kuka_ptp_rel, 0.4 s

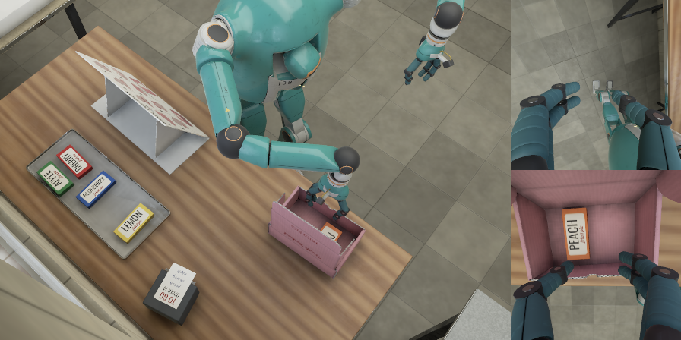R joints 92 42 -71 79 -103 96 32, 564 -153 124, 9 -20 -97, -92 -39 0, 65, tips 0 -42 146, 12 41 147, -12 41 146. L joints 86 100 -59 124 -68 81 -44, 371 298 247, 7 -17 -98, -1 -99 17, 46, tips 0 32 146, 12 -31 146, -12 -31 146. Torso joints 466. Base. Camera 952 -596 1479, -40 22 -89, 49 87 -1

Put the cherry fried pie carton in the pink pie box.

R: PTP_REL {A1 -5.63, A2 14.38, A3 2.54, A4 29.05, A5 2.57, A6 2.45, A7 16.21}
R: GRIP(65.4)
L: PTP_REL {A1 -0.07, A2 0.05, A3 -0.03, A4 -0.06, A5 0.01, A6 -0.05, A7 -0.14}
L: GRIP(46.4)
